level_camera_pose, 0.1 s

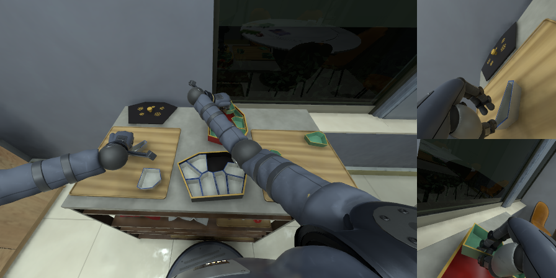R 76 487 641, 22 92 32, 87 -33 38, 0, tips 15 39 124, 25 51 126, 6 54 125, -10 43 56, -22 41 51. L -338 500 384, -39 89 22, 9 27 -96, 14, tips 15 -33 124, 24 -61 125, 7 -61 126, -10 -40 66, -22 -39 59. Base. Head -16 49. Camera 1371, 0 75 66, 100 0 0
R519622410522592532587467538000t500500500i500500500m500500500r500500500l500500500 L415625346461589522509527404014t500500500i500500500m500500500r500500500l500500500 B500500500 E500500

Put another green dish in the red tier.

R519623410524592532588466533000t503516494i497492497m499493497r500499501 L415626346461589522508527404014
